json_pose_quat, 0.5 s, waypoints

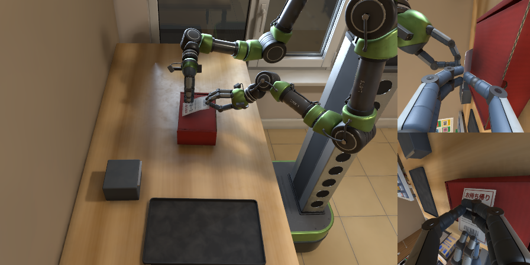R 534 2 139, 3 58 -82, -6 -81 -58, 0, tips 0 -4 144, 12 4 146, -12 4 146. L 453 6 127, 98 -6 -17, -17 2 -98, 0, tips 0 7 144, 12 -7 146, -12 -6 146. Base. Camera 568 948 928, -6 -69 -72, -100 5 3
{"right": {"position": [0.534, 0.002, 0.139], "rotation": [0.302, -0.953, 0.035, -0.007], "gripper": 0.000, "thumb": [0.000, -0.004, 0.144], "index": [0.012, 0.004, 0.146], "middle": [-0.012, 0.004, 0.146]}, "left": {"position": [0.453, 0.006, 0.127], "rotation": [0.441, -0.521, 0.561, -0.468], "gripper": 0.000, "thumb": [0.000, 0.007, 0.144], "index": [0.012, -0.007, 0.146], "middle": [-0.012, -0.006, 0.146]}, "base": [0.000, 0.000, 0.000]}

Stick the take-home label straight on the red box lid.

{"right": {"position": [0.532, 0.002, 0.096], "middle": [-0.012, 0.003, 0.146]}, "left": {"position": [0.450, 0.007, 0.112], "rotation": [0.406, -0.549, 0.589, -0.432], "thumb": [0.000, 0.001, 0.142], "index": [0.012, -0.003, 0.144], "middle": [-0.012, 0.000, 0.144]}}
